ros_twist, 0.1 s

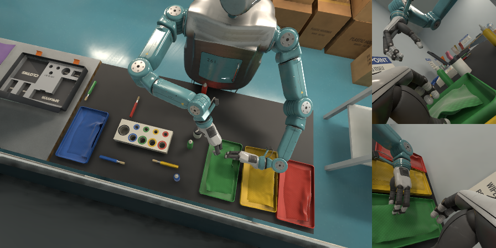R 531 41 188, 0 0 -100, 71 70 0, 65, tips 15 7 125, 21 87 125, 4 87 125. L 530 164 34, -1 -62 -79, -6 79 -61, 39, tips 15 -20 124, 21 -74 125, 4 -74 125. Base. Camera 805 -18 1003, -38 -8 -92, -24 97 2

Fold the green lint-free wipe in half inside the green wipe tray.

right_twist: {linear: {x: 0.000, y: 0.000, z: 0.000}, angular: {x: 0.00, y: 0.00, z: 0.00}}
right_gripper: {position: 0.065}
right_thumb: {thumb_x: 0.000, thumb_y: 0.000, thumb_z: 0.000}
right_index: {index_x: 0.000, index_y: 0.000, index_z: 0.000}
right_middle: {middle_x: 0.000, middle_y: 0.000, middle_z: 0.000}
left_twist: {linear: {x: 0.000, y: 0.000, z: 0.000}, angular: {x: 0.00, y: 0.00, z: 0.00}}
left_gripper: {position: 0.040}
left_thumb: {thumb_x: 0.000, thumb_y: 0.000, thumb_z: 0.000}
left_index: {index_x: 0.000, index_y: 0.000, index_z: 0.000}
left_middle: {middle_x: 0.000, middle_y: 0.000, middle_z: 0.000}
cmd_vel: {linear: {x: 0.000, y: 0.000}, angular: {z: 0.00}}
